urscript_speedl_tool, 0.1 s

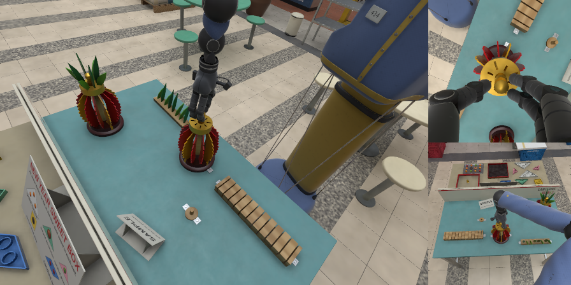R 25 525 597, -1 100 -3, -42 -3 -91, 29, tips 0 -27 176, 15 25 178, -15 25 178. Base. Camera 813, 10 76 65, 99 -13 0

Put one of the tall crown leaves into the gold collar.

speedl(in_tool([-0.002, 0.005, -0.057, 0.00, 0.00, 0.00]), a=5)
rq_move(206)
set_thumb([0.000, 0.000, 0.000])
set_index([0.000, 0.000, 0.000])
set_middle([0.000, 0.000, 0.000])
set_base([0.000, 0.000, 0.00])
